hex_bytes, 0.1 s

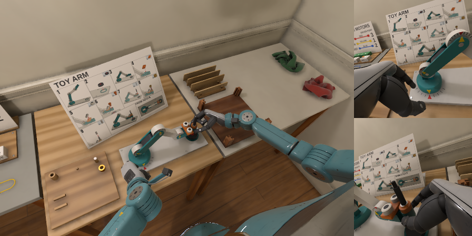R 128 698 464, -77 49 -40, -46 0 89, 11, tips 16 28 124, 15 63 125, 7 45 63. L -76 675 253, 23 90 37, 83 1 -56, 22, tips 15 -22 125, 15 -73 126, 6 -43 74. Base. Camera 771, 6 81 59, 100 -7 0

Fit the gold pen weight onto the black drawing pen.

800800800800800800FFF8008008008008008008008008007607117F182B7FC793C55800800800800800800800800800800800800
